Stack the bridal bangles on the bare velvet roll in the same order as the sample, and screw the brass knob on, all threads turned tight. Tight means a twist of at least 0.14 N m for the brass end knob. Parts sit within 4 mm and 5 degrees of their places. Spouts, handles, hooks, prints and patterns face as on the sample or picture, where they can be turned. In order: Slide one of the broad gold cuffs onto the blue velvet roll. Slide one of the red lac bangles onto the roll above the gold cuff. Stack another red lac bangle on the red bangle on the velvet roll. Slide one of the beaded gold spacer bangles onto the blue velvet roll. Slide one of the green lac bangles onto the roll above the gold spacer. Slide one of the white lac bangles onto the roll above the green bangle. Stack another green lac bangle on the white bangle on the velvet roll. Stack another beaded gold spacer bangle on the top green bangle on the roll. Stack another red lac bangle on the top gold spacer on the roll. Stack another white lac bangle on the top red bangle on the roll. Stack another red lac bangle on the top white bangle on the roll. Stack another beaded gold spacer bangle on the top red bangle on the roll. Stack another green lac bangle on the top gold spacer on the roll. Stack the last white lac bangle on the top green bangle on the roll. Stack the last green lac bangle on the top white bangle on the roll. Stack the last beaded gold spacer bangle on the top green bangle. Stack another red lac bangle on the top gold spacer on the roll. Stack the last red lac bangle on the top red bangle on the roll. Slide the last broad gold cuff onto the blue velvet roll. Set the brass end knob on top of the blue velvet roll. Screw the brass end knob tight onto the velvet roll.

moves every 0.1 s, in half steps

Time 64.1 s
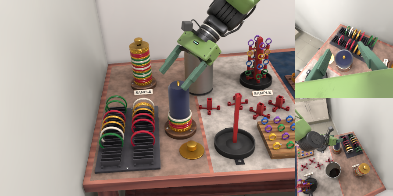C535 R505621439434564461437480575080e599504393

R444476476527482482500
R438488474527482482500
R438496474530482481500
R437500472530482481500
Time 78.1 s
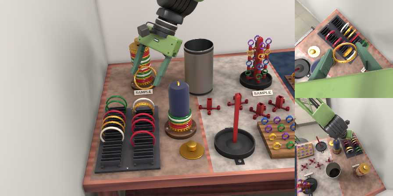C535 R486623445455585472420475555069e584511389

R529474493470520519500
R530478495470518519500
R532484496470518519500
R536488495472518520500
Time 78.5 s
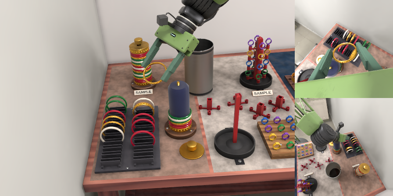C535 R494617443436567462435479573069e592508393

R537494493472518520500
R537498493470518519500
R534504494470518519500
R536508496473518518500
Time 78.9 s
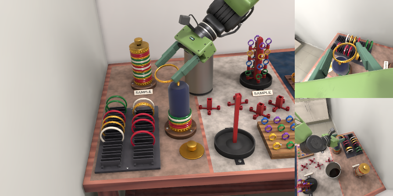C535 R502617442422548460449487585069e599508397

R534510496473518518500
R530512495473518518500
R523514498475516519500
R515510499482512514500
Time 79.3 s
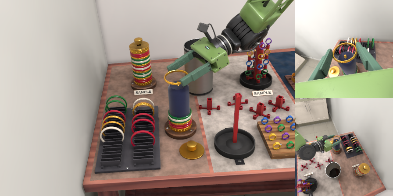C535 R508620442412530464462498592069e603510403

hold
R500500498498500500500
hold
R500500500
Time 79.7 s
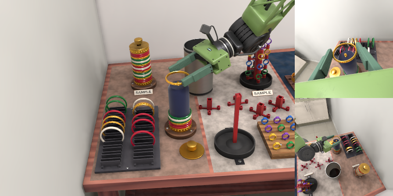C535 R508620442411528464463500593069e603511404

R500510498
R500530498
R500552500
R500570500
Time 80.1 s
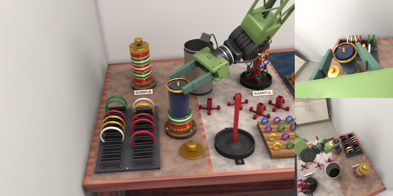C535 R509628441411528464463500593069e601515407

R500582500
R500588500
R500576500
R500554500
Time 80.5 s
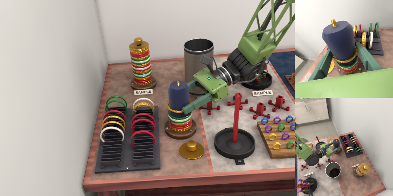C535 R508644441411528464462500593069e596527415

R500532500500500500500
hold
hold
hold
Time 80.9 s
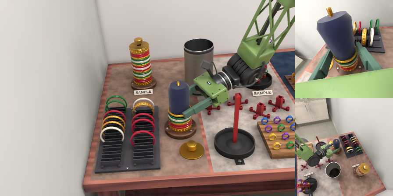C535 R508648441411528464463500593069e595529416

R500500500500500500511
hold
hold
hold
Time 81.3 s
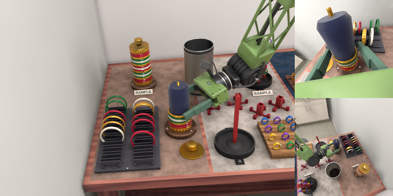C535 R508648441411528464463500593080e595529416

R500488500
R500466500
R500450498505496497500
R500448498515490489500
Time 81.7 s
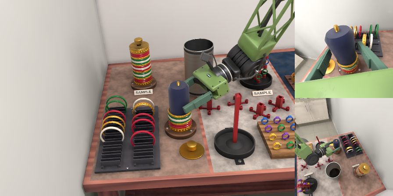C535 R509642441412529463461499592080e597525413

R500450498522486485500
R500448498527482482500
R500448500528482480500
R500448498528482480500
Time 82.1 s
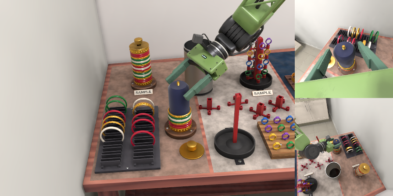C535 R509629441423550460448487584080e600513404

R497450495528480480500
R488452491530480481500
R480458483530482481500
R471466476527482482500
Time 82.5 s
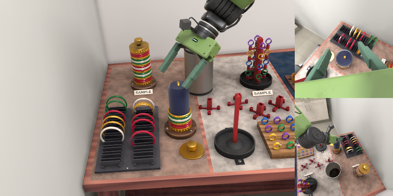C535 R506619438437569463434478572080e600503392

R464480472527480482500
R461490468528480480500
R459498465528482480500
R459508467530482481500
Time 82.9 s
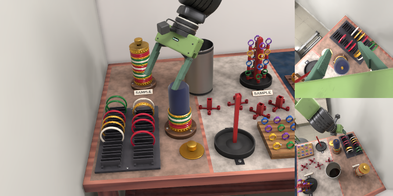C535 R498617432452582469422476558080e593499381

R460516470530482481500
R462522470528482480500
R464530472528482480500
R467538475530480481500
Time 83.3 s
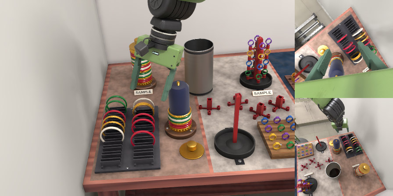C535 R490622425468593483412478541080e583500373

R471542476529480482500
R476544480527482482500
R481548485528482480500
R484550490530482481500
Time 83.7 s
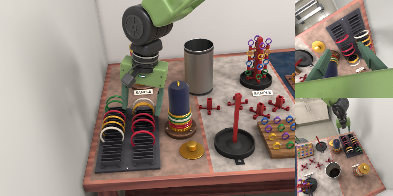C535 R484633421485599502403485521080e573504366

R490554491530482481500
R493556494530482481500
R497554497527482482500
R500554500525484483500
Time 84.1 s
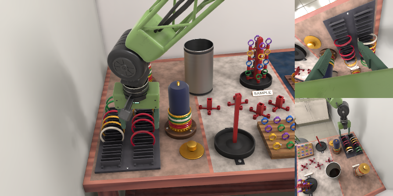C535 R482646420497598521400496505080e563510361

R501552502517488488500
R500558500510494494500
R502558500
R500548500
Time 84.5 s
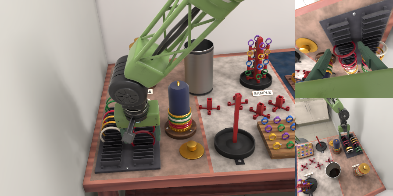C535 R483657420500596528400500501080e556516361

R500532500
R500516500
hold
hold
hold
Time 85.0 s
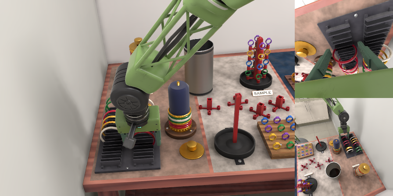C535 R483661420500596528400500501080e554519362

R500498500500500500486
hold
R500500500
hold
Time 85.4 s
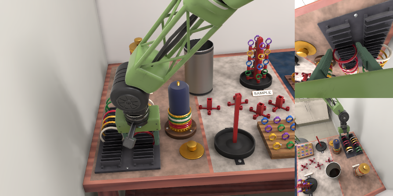C535 R483660420500596528400500501069e554519362

R500494500
R500480500500500500496
R500464500
R500450500
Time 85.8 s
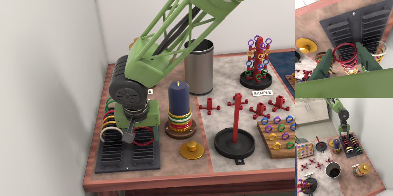C535 R483655420500596528400500501069e556516361

R500448500493504502500
R500450500485510509500
R498456500478514515500
R499456498473518518500
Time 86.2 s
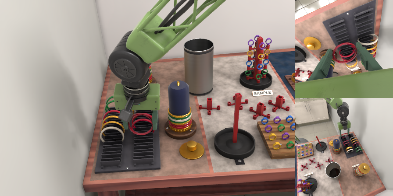C535 R482644420494599516401493510069e562511362

R498456500470518519500
R500456500470518519500
R502458500470520519500
R503458503472520520500
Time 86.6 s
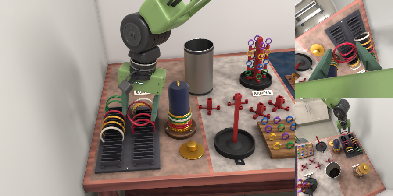C535 R482636420483598499405483525069e570506367

R507456506472518520500
R510458509470518519500
R514462512470518519500
R517464514470518519500
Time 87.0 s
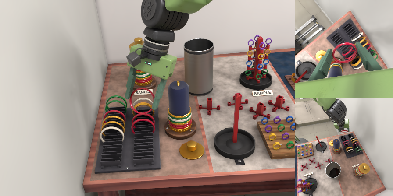C535 R484627421467593482412477542069e579503372

R520466517470518519500
R524470520472518520500
R526474521472520520500
R530480522470520519500
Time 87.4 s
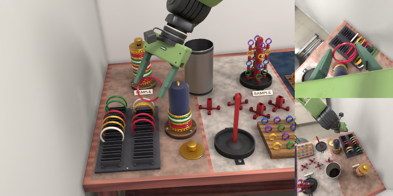C535 R489619426450581469423475559069e588501379

R531488524470518519500
R531490526472518520500
R531492526473518518500
R533496527471518518500
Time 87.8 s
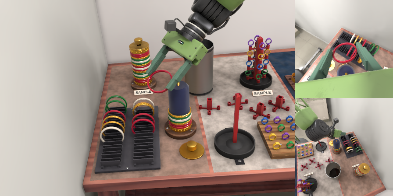C535 R497617432433563461438481576069e595502387

R533502527470518519500
R533504527472518520500
R533508527472520520500
R531510526472520520500
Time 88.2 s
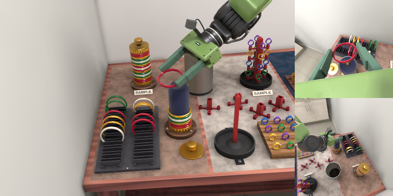C535 R504618438419543461453490587069e600506396

R527512523473518518500
R522512520475516517500
R513508514482512514500
R507504506
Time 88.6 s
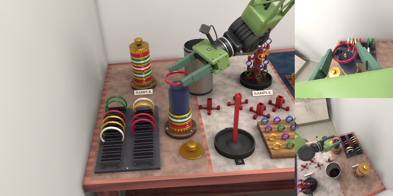C535 R508620442411528464463500593069e603511404

hold
hold
hold
R500518498498500500500
R500540498
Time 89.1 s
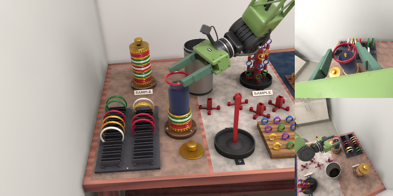C535 R509621441411528464462500593069e603512405

R500562500
R500572500
R500580500
R500580500
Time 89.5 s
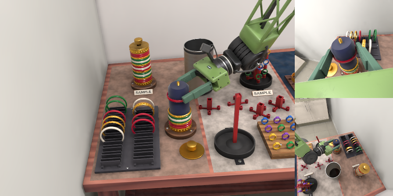C535 R508637441411527464462500593069e598522412

R500562500
R500540500
R500518498
hold
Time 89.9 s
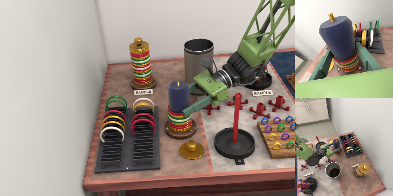C535 R508646441411527464463500593069e596528416

hold
hold
hold
hold
hold
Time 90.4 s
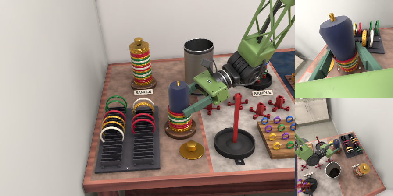C535 R509646441411528464463500593069e596528416

R500500500500500500511
hold
hold
hold
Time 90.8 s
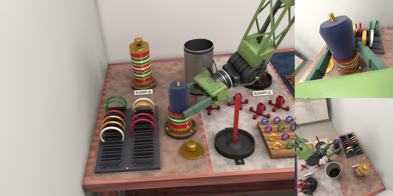C535 R509646441411528464463500593080e596528416

R500490500
R500470502
R500452500505498497500
R500444498513492491500
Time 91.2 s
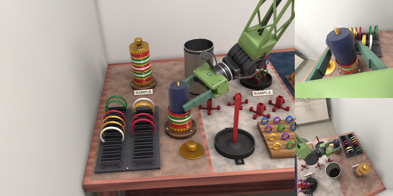C535 R509640441411529464462499592080e597524413

R500442498520486484500
R500442500525482481500
R497440497527480482500
R491442496529480482500
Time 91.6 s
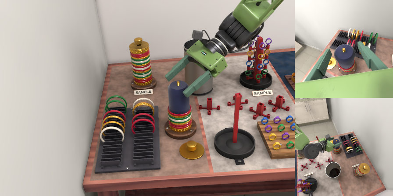C535 R508626441423548459448488584080e601512403

R479446493530482481500
R464458489528482480500
R450470484528482480500
R442482484530482481500
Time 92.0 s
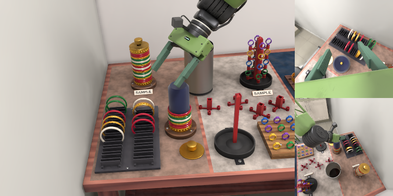C535 R501618439435565461436480574080e597504392

R441488481530480481500
R440498483528480480500
R440504483527482482500
R441508481527482482500
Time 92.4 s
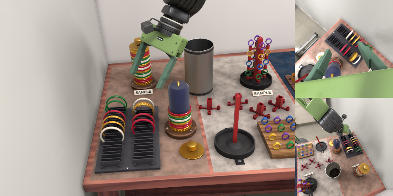C535 R486617434453583470421476557080e587505384

R441514481530482481500
R440518483530482481500
R444522484529482482500
R448530485527482482500
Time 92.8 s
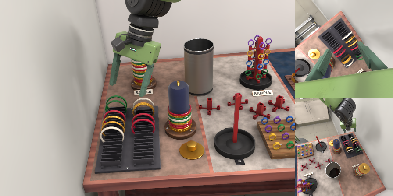C535 R474622431469594484411478539080e575509377

R448534485528482480500
R451540488530480481500
R457546489530480481500
R463550491529482482500
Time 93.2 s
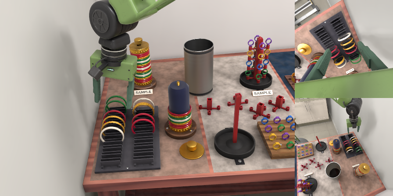C535 R464631428485599501403485521080e562517371

R471556491529482482500
R479560495528482480500
R486562499528482480500
R494562501527484484500
